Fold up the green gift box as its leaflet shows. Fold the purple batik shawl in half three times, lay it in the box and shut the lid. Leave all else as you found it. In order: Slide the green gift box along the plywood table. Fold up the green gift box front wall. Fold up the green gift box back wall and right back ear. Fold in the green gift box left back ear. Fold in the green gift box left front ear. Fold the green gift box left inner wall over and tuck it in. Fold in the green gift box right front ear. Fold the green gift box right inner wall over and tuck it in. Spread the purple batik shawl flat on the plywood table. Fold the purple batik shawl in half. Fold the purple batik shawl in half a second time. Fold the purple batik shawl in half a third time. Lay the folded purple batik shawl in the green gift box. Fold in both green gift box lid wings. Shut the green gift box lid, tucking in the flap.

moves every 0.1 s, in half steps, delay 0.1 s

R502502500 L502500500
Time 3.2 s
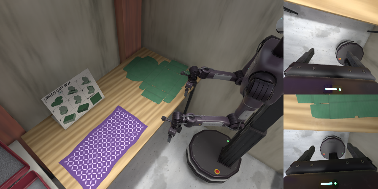C551 R600791492500600500554500584110e690749489 L559802400500600500554500584110e649752396

B502501499
B509504498
B518508495
B526512493
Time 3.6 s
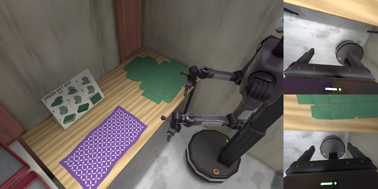C551 R597791494500600500554500584110e686749490 L555801401500600500554500584110e644752397

B533515491
B540517489
B545519487
B549521486
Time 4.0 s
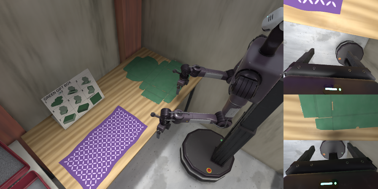C551 R583791499500600500557500582110e674749492 L538802408500600500557500582110e631752400

B551522486
B551522486
B550522486
R504500499 B547521487
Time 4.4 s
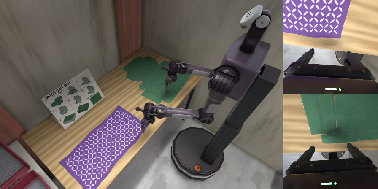C551 R561792508500600500560500580110e653749497 L512802419500600500560500580110e605752407

B543519488
B538516489
B531514491
B524511494
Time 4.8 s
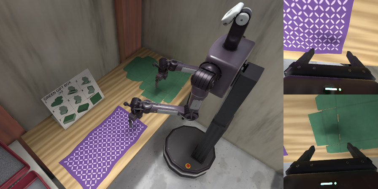C551 R542792517500600500563500577110e631749503 L490802430500600500563500577110e580752415

B516507496
hold
hold
hold
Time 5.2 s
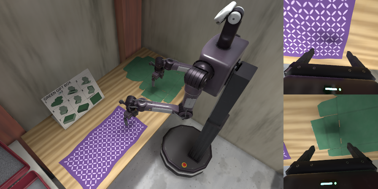C551 R539792518501600500564500577110e627749504 L486802432500600500564500577110e575752417

hold
hold
hold
hold
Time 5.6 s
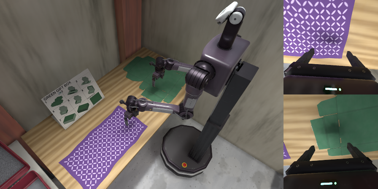C551 R539792518500600500564500577110e628749504 L486802432500600500564500577110e575752416

hold
hold
L502502500
hold
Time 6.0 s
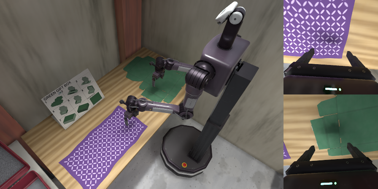C551 R539791518500600500564500577110e627749504 L486802432500600500564500577110e575752416

R510502513 L502500500
R518502530500498500500
R529506550500496500500
R540510567500496500500
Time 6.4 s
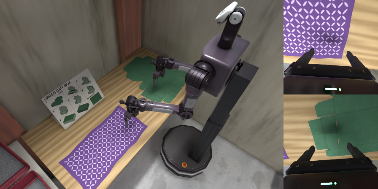C551 R541792523500600500563500578110e628749504 L486802432500600500564500577110e575752416

R542514573500496500500
R542518573500496500500
R542524573500496500500
R542530571500496500500
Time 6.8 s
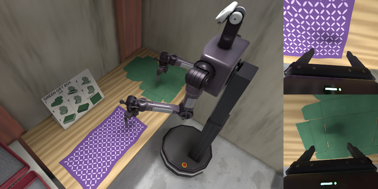C551 R550795539500600500561500580110e633750505 L486802432500600500564500577110e575752416

R542534567
R541538565502498502500
R541544565502496502500
R541546563
